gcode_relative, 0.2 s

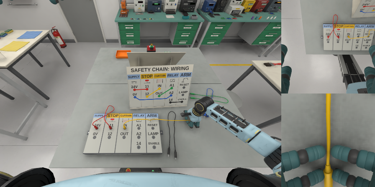R 407 -328 843, 0 -1 -100, 100 9 0, 5, tips 19 -10 109, 19 11 109, -19 12 109, -19 -12 109. L 468 271 1468, 0 0 -100, 0 -100 0, 112, tips 19 66 131, 19 -66 131, -19 -66 131, -19 66 131. Base. Head 0 53. Camera 127 0 1524, 61 0 -80, 0 -100 0

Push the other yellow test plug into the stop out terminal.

T1 G91 G1 X0.0 Y0.0 Z0.0 A0.0 B0.0 C0.0 S0.0
T1 M100 (thumb) 0.0 3.9 -0.4
T1 M100 (index) 0.0 -3.5 -0.4
